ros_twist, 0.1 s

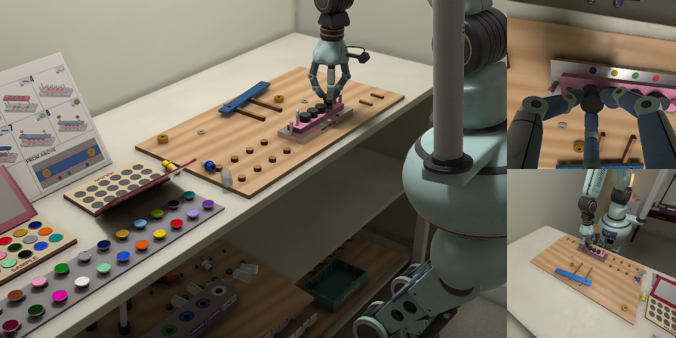R 355 -69 82, 0 1 -100, 39 92 1, 23, tips 0 -19 147, 17 10 146, -18 10 146. Base. Camera -527 1275 779, 56 -66 -50, -77 -64 -1

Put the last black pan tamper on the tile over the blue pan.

twist: {linear: {x: 0.000, y: 0.000, z: 0.000}, angular: {x: 0.00, y: 0.00, z: 0.00}}
gripper: {position: 0.008}
thumb: {thumb_x: 0.000, thumb_y: 0.000, thumb_z: 0.000}
index: {index_x: 0.000, index_y: 0.000, index_z: 0.000}
middle: {middle_x: 0.000, middle_y: 0.000, middle_z: 0.000}
cmd_vel: {linear: {x: 0.000, y: 0.000}, angular: {z: 0.00}}
